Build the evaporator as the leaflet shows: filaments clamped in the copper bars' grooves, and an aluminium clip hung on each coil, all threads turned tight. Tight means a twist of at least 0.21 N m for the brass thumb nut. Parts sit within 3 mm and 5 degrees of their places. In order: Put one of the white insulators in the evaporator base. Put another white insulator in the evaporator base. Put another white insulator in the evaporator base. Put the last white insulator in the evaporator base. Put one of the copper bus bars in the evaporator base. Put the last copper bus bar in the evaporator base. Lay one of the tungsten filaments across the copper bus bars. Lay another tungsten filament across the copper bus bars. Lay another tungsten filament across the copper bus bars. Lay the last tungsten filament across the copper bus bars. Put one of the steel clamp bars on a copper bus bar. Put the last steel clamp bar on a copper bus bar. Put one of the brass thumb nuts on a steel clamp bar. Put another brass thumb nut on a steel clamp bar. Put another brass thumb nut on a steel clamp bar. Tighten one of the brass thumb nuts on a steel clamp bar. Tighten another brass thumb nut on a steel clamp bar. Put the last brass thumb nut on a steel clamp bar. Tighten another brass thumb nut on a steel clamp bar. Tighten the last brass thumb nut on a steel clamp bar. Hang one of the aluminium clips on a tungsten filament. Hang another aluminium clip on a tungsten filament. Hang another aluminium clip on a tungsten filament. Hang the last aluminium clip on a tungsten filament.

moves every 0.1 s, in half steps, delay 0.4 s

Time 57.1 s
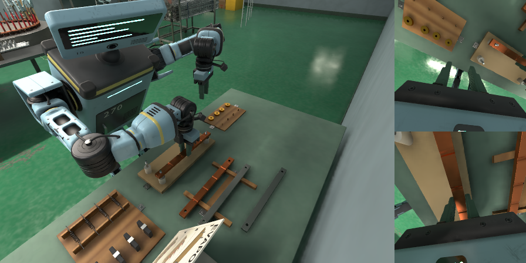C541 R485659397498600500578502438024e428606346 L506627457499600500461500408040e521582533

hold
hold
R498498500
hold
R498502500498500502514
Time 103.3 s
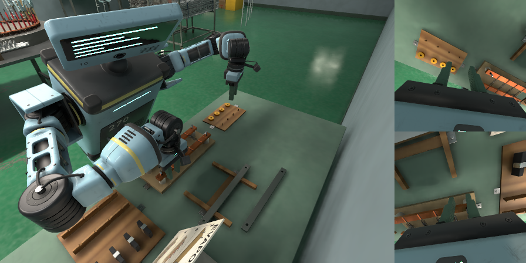C541 R479649358499600501438501422026e425601304 L542627450499600500460500408040e527591524

hold
hold
hold
hold
hold
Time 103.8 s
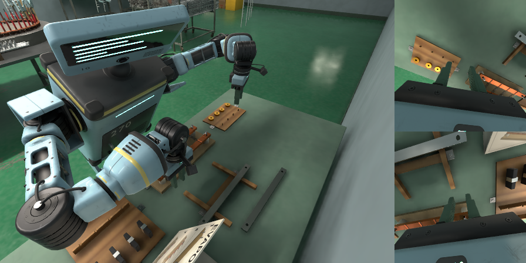C541 R481649355500600501438501422026e427601299 L543627446499600500461500408040e530591519

R511496502500488500500
R527492501500474500503
R543486502500456500500
R556482504500442500500
R562480505500434500500
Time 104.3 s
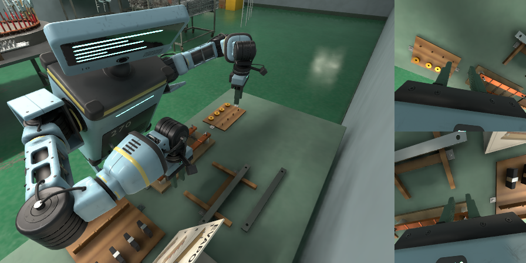C541 R482649354500600501438501421026e427601299 L544627446499600500460500408040e530591519

R564480504500434500500
R564480504500432498500e541480535
R564480504500432498504
R566480504500432498500
R562482505500432500505
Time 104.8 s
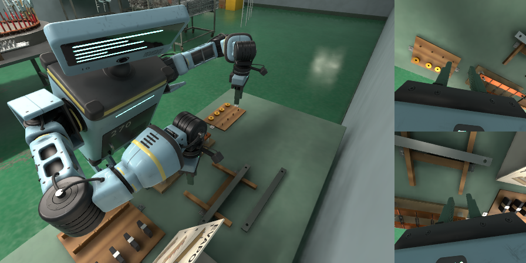C541 R497644355499600501488501401029e438599306 L544627445499600500460500408040e530591519

R556484504500430500500
R547488503500432498500
R541492502500438498500
R541498500500446498500
R539512501498466498500
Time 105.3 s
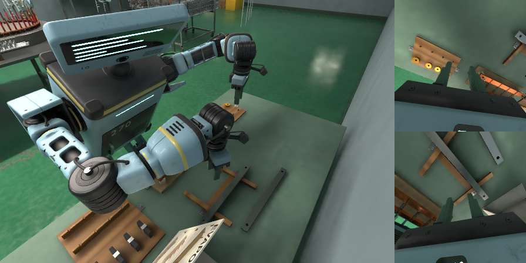C541 R512639356499600501543502410035e446596315 L544627445499600500460500408040e530591519

R533522502
R519518503500498500500
R506510501
hold
hold
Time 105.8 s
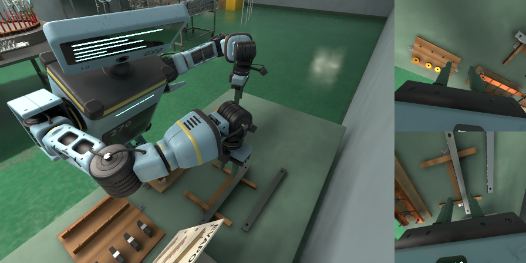C541 R523640357499600501578501438035e453595324 L544627445499600500460500408040e530591519

hold
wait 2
R500516500
R498536500e497512494
R496558501
R498570502
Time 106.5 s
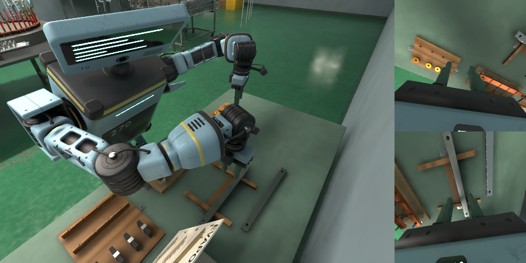C541 R525642357499600501578501438035e455596326 L544627445499600500460500408040e530591519

R498576502
R498574500
R500562500
R500548500
R500534500
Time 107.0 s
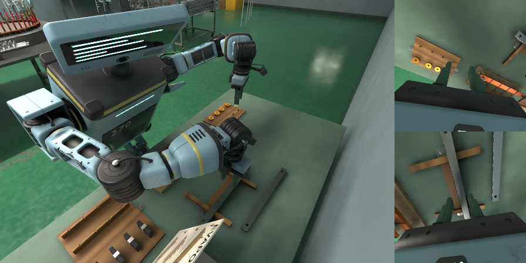C541 R524657357499600501578501438035e454604325 L544627445499600500460500408040e530591519

R500524500
R500512500
hold
hold
R500498500500500500474
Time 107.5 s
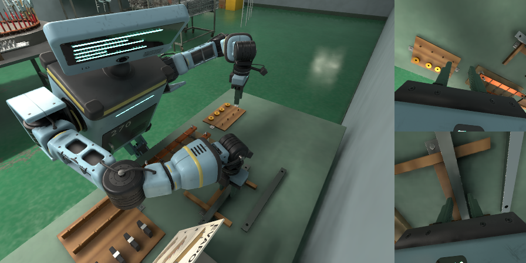C541 R524669357499600501578501438035e454611325 L544627445499600500460500408040e530591519

hold
hold
R500500500
hold
hold
R500482500e502484498 L493500495500514500500
